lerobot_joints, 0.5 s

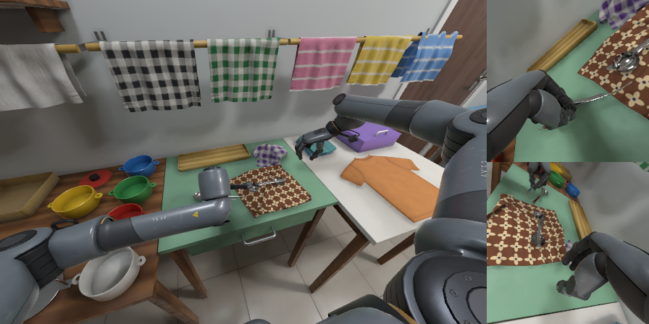R joints 86 85 -101 68 153 -64 -80, 585 -452 879, 2 6 -100, 48 87 7, 30, tips 16 24 124, 26 70 125, 6 70 124, -13 40 67. L joints 62 33 -75 113 30 -90 91, 521 -57 826, 0 0 -100, -100 1 0, 0, tips 16 -41 123, 24 -50 125, 6 -49 123, -14 -43 56. Torso joints 554. Base. Head -17 40. Camera 131 -25 1318, 73 -23 -64, -30 -95 0
{"right_j1.pos": 85.6, "right_j2.pos": 84.8, "right_j3.pos": -100.7, "right_j4.pos": 68.2, "right_j5.pos": 153.3, "right_j6.pos": -63.9, "right_j7.pos": -79.7, "right_grip.pos": 31, "right_thumb_x.pos": 16.4, "right_thumb_y.pos": 23.8, "right_thumb_z.pos": 123.5, "right_index_x.pos": 25.6, "right_index_y.pos": 70.3, "right_index_z.pos": 124.6, "right_middle_x.pos": 5.6, "right_middle_y.pos": 70.1, "right_middle_z.pos": 124.5, "right_ring_x.pos": -13.1, "right_ring_y.pos": 40.1, "right_ring_z.pos": 66.9, "left_j1.pos": 62.5, "left_j2.pos": 32.5, "left_j3.pos": -75.3, "left_j4.pos": 113.2, "left_j5.pos": 29.9, "left_j6.pos": -89.5, "left_j7.pos": 91.2, "left_grip.pos": 0, "left_thumb_x.pos": 16.4, "left_thumb_y.pos": -41.1, "left_thumb_z.pos": 122.5, "left_index_x.pos": 23.7, "left_index_y.pos": -50.2, "left_index_z.pos": 124.7, "left_middle_x.pos": 5.6, "left_middle_y.pos": -49.1, "left_middle_z.pos": 123.1, "left_ring_x.pos": -13.5, "left_ring_y.pos": -42.6, "left_ring_z.pos": 56.2, "t1.pos": 553.6, "forward.pos": 0.0, "left.pos": 0.0, "turn_left.pos": 0.0, "pan.pos": -17.3, "tilt.pos": 40.0}

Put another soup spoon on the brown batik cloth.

{"right_j1.pos": 85.6, "right_j2.pos": 84.8, "right_j3.pos": -100.7, "right_j4.pos": 68.2, "right_j5.pos": 153.3, "right_j6.pos": -63.9, "right_j7.pos": -79.7, "right_grip.pos": 31, "right_thumb_x.pos": 16.5, "right_thumb_y.pos": 24.3, "right_thumb_z.pos": 123.6, "right_index_x.pos": 25.6, "right_index_y.pos": 70.4, "right_index_z.pos": 124.6, "right_middle_x.pos": 5.6, "right_middle_y.pos": 70.2, "right_middle_z.pos": 124.4, "right_ring_x.pos": -13.3, "right_ring_y.pos": 40.1, "right_ring_z.pos": 67.0, "left_j1.pos": 64.0, "left_j2.pos": 28.3, "left_j3.pos": -75.9, "left_j4.pos": 110.2, "left_j5.pos": 28.2, "left_j6.pos": -91.5, "left_j7.pos": 93.5, "left_grip.pos": 0, "left_thumb_x.pos": 17.9, "left_thumb_y.pos": -50.3, "left_thumb_z.pos": 119.4, "left_index_x.pos": 22.8, "left_index_y.pos": -43.7, "left_index_z.pos": 122.2, "left_middle_x.pos": 5.6, "left_middle_y.pos": -45.8, "left_middle_z.pos": 121.3, "left_ring_x.pos": -13.4, "left_ring_y.pos": -42.5, "left_ring_z.pos": 56.4, "t1.pos": 553.7, "forward.pos": 0.0, "left.pos": 0.0, "turn_left.pos": 0.0, "pan.pos": -17.3, "tilt.pos": 40.0}
